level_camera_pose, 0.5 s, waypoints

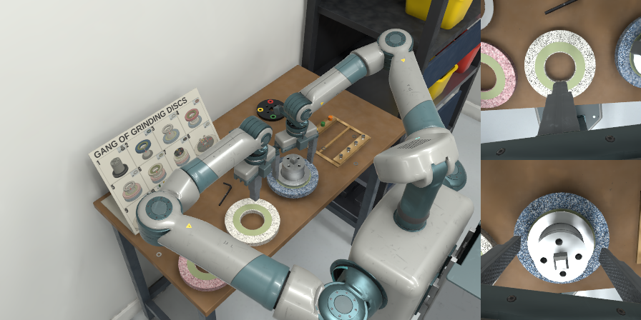R 152 1200 1081, 0 100 0, 86 0 51, 128. L 22 1128 903, 0 100 0, 65 0 76, 0. Base. Camera 1275, -1 73 68, 100 2 0
R538800520500600500586500551128 L505782476500600500565500576000 B500500500

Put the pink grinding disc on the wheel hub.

R538794520500600500585500553088 L503783472500600500563500578000
